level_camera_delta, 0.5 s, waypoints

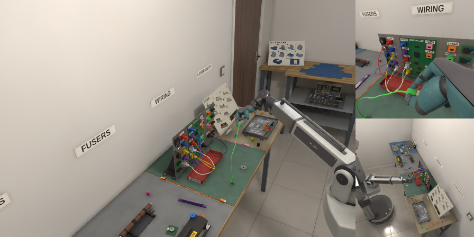R 324 842 1446, -29 74 -60, -90 0 44, 0, tips 17 35 122, 17 61 122, 7 33 71, -8 29 65, -17 30 57. Base. Camera 1964, -3 47 88, 100 6 0

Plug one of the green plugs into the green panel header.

R522593572501493499501t501516493i502484495m500500499r500500498l501500501 B500500500
